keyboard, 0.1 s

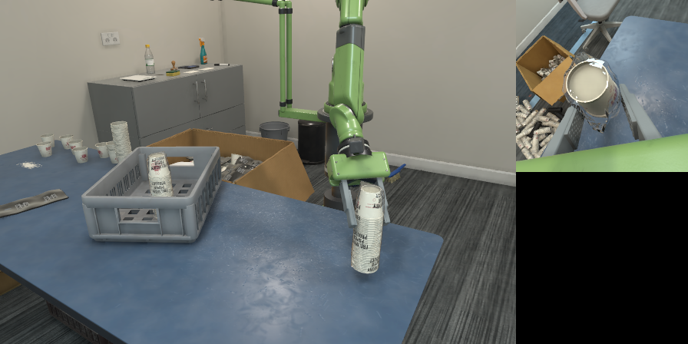R 194 370 635, 7 69 -72, -100 0 -9, 51. Camera 491, -1 38 93, 100 3 0

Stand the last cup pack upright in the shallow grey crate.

> a15 r9 w13 e2 x3
